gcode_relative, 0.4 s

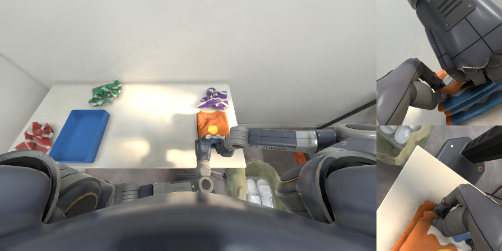R 333 -204 78, 69 -5 -72, -72 5 -70, 1, tips 17 36 124, 21 52 126, 5 52 126, -12 48 122, -28 49 109. L 343 -94 82, 70 -5 -71, -71 5 -70, 2, tips 14 -37 125, 21 -53 127, 5 -54 127, -13 -48 123, -28 -49 109. Base. Head 0 62. Camera 96 -1 730, 47 0 -88, 0 -100 0

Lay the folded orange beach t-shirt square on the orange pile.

T1 G91 G1 X-3.0 Y0.4 Z6.0 A0.0 B0.0 C0.0 S0.0
T1 M100 (thumb) -3.4 -25.3 15.3
T1 M100 (index) 1.4 24.3 10.5
T1 M100 (middle) -0.9 15.3 5.2
T1 M100 (ring) -0.3 9.2 0.6
T1 M100 (little) -1.1 9.0 1.0
T2 G91 G1 X-2.0 Y1.1 Z7.9 A0.0 B0.0 C0.0 S0.0
T2 M100 (thumb) -3.6 26.5 16.1
T2 M100 (index) 1.9 -21.9 10.0
T2 M100 (middle) -0.4 -14.5 4.7
T2 M100 (ring) -0.4 -12.5 1.6
T2 M100 (little) -1.0 -6.4 0.0
